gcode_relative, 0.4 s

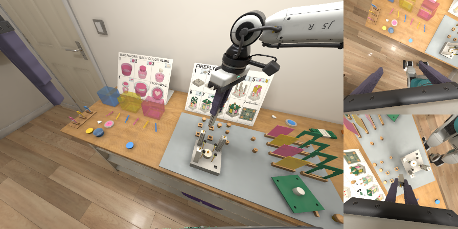R 469 -189 233, 1 0 -100, -57 82 -1, 20. L 331 290 403, 0 0 -100, 18 -98 0, 128. Base. Camera 151 -3 542, 70 -3 -72, -4 -100 0

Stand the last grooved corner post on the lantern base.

T1 G91 G1 X-84.1 Y-2.8 Z23.5 A0.0 B-0.4 C-38.1 S12.0
